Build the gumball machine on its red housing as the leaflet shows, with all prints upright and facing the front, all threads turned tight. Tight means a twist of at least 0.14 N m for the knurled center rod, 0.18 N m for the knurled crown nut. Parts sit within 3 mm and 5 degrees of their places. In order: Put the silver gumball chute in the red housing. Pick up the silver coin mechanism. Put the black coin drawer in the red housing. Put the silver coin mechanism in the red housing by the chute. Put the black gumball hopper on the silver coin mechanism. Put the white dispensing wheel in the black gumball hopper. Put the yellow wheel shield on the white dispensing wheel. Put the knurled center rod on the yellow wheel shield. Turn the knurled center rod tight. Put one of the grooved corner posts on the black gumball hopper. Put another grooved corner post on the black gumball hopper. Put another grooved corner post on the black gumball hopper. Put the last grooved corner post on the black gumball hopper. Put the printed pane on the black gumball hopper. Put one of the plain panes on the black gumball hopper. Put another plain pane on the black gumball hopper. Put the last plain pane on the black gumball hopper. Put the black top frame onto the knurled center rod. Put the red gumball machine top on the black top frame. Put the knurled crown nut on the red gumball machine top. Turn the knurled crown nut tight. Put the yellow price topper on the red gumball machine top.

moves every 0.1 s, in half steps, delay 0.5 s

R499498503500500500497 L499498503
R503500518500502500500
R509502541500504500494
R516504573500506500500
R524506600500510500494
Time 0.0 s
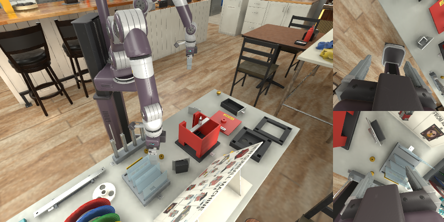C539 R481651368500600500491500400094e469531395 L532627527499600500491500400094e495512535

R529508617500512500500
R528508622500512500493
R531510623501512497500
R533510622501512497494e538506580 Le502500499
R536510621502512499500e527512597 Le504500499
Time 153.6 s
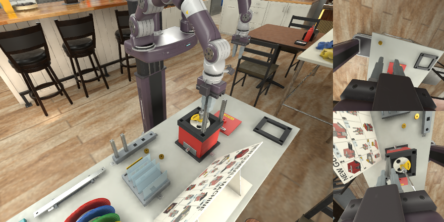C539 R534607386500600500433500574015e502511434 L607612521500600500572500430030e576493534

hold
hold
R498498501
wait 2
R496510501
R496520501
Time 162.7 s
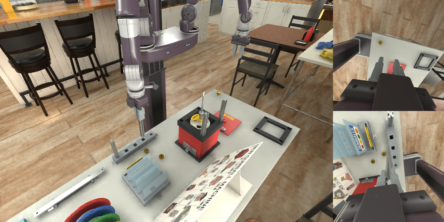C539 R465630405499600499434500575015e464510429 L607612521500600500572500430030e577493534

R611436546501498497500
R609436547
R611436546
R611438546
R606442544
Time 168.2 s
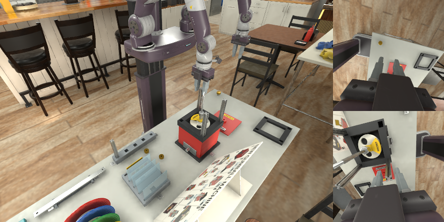C539 R536616433501600501434500576036e507500456 L607612521500600500572500430030e577493534

R386534451
R386536451
R386536453
R385536453
R383536454
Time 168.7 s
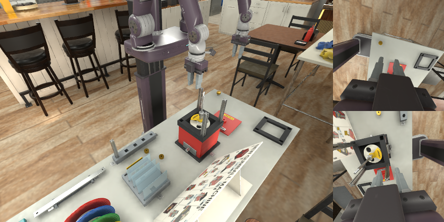C539 R521608427501600500434501575036e495493455 L607612521500600500572500430030e577493534

R385536453499498503500
R384538451
R384538451499500503503
R386536453
R386536453499500503500
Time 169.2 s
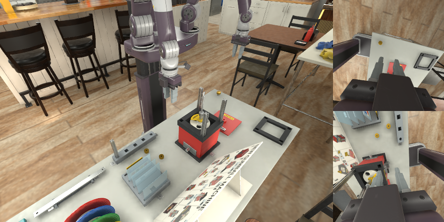C539 R495617415501600500434501575036e485496445 L607612521500600500572500430030e577493534

R385536453
R384536451
R386536453
R391536453
R404538461
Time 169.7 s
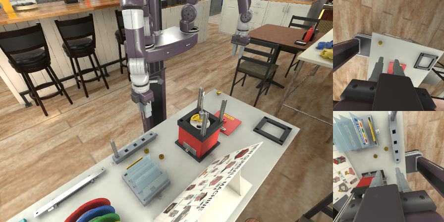C539 R463627401501600501434500575039e464507431 L606612521500600500572500430030e577493534

R422538469
R451542482
R476540494
R491526499
hold
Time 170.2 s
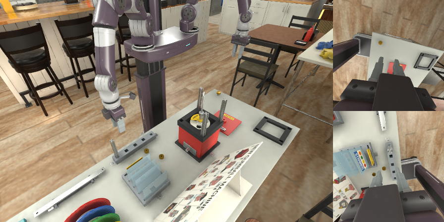C539 R436637389501600501434500575039e446520424 L606612521500600500572500430030e577493534

hold
hold
hold
hold
hold
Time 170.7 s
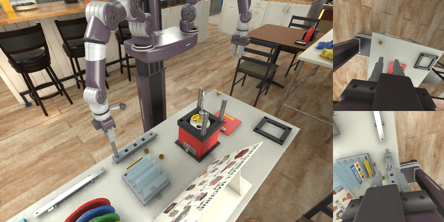C539 R429645386500600500434500575039e441529421 L606612520500600500572500430030e577493534

hold
hold
R501498504
R502498506
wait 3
R501514502
R501530502
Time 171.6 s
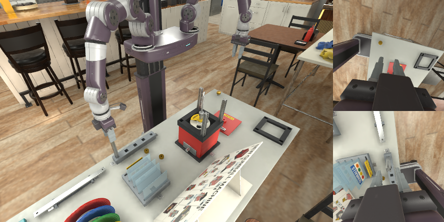C539 R429645386500600500434500575039e442529421 L606612521500600500572500430030e577493534

R501538504
R501532502498498501500
R501530502
R500526504
R499516503
hold
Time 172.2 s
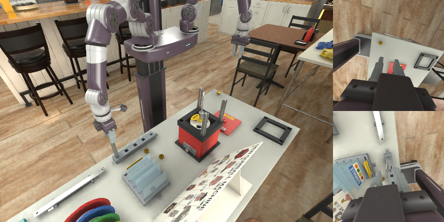C539 R429649386500600500434500575039e441533420 L606612521500600500572500430030e577493534

hold
R501496504499500498461
hold
R499498503
hold
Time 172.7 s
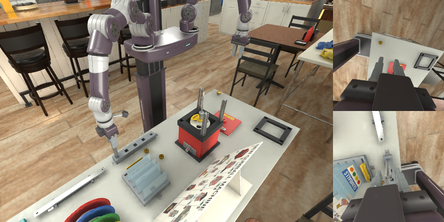C539 R429656386500600500433500574039e441538419 L606612521500600500572500430030e577493534

hold
hold
R501470502
R506442504
R532422512
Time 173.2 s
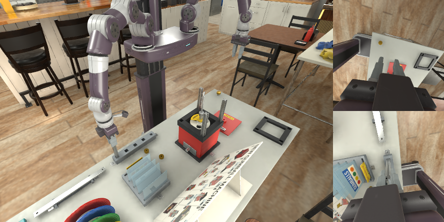C539 R429656386501600500433501574016e441538419 L606612521500600500572500430030e577493534

R561418522
R588422529
R604428534502500499500
R609434536
R609434536502500499500
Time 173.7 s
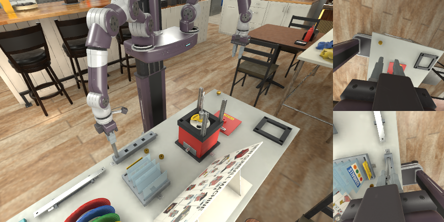C539 R430649387500600499433501574015e441533420 L606612520500600500572500430030e577493534

R609434536
R609434536
R611434535
R611434535
R611434535
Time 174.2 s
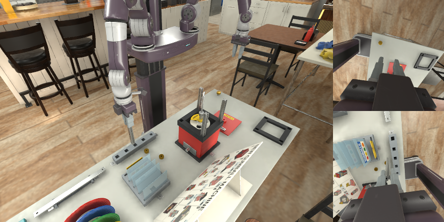C539 R454630394499600499433500575015e457513426 L606612521500600500572500430030e577493534

R609434536
R607436535
R602442534
R588466529
R566496522
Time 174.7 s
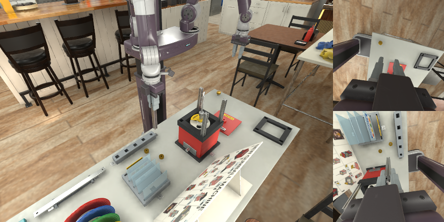C539 R486612403499600499433500574015e477496441 L606612521500600500572500430030e577493534

R538524511
R515536505
R503526501
R499510503
hold
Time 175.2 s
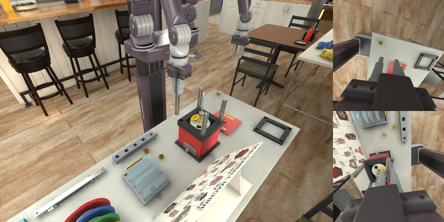C539 R509602411499600499433500574015e488492450 L607612521500600500572500430030e577493534

hold
hold
hold
hold
hold
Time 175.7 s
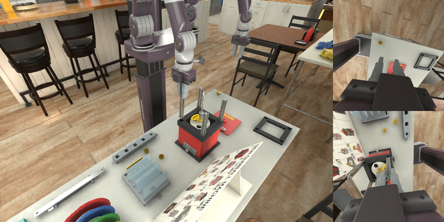C539 R512607411500600500433500574015e490495448 L606612521500600500572500430030e577493534

hold
R496498501
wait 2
R498498501
hold
R498500501
R499510503
R499520503
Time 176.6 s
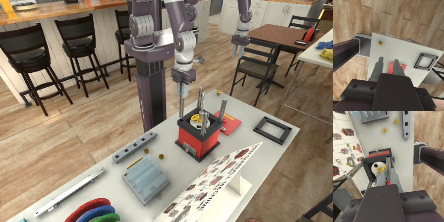C539 R511607411500600500433500574015e490495447 L607612521500600500572500430030e577493534

R501524502
R501524502
R499520503
R499516503
R498508501
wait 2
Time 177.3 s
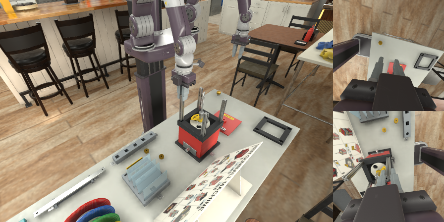C539 R512613411500600500433500574015e492498445 L607612521500600500572500430030e577493534

R498506501
R498512501
R499516503
R499516503
hold
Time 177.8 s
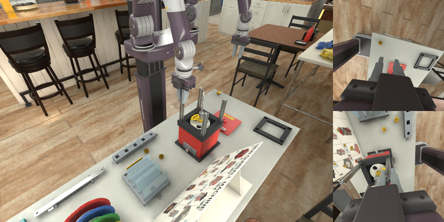C539 R512615411500600500433500574015e492499444 L607612521500600500572500430030e577493534

hold
R498504501
hold
hold
R498502501
